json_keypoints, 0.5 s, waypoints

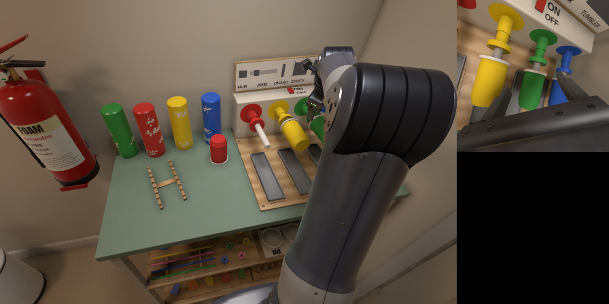R 573 -286 240, 45 -31 -84, 47 -72 52, 86. Base. Head -12 44. Camera 21 135 637, 70 -15 -70, -21 -98 0
{"arm": {"points": [519.8, -248.2, 340.6, 548.2, -247.6, 212.4, 598.3, -323.7, 267.3]}, "base": [0.0, 0.0, 0.000], "head": [-0.210, 0.768]}

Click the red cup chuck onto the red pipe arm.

{"arm": {"points": [567.9, -41.7, 302.1, 557.6, -89.2, 180.2, 644.7, -121.8, 231.9]}}
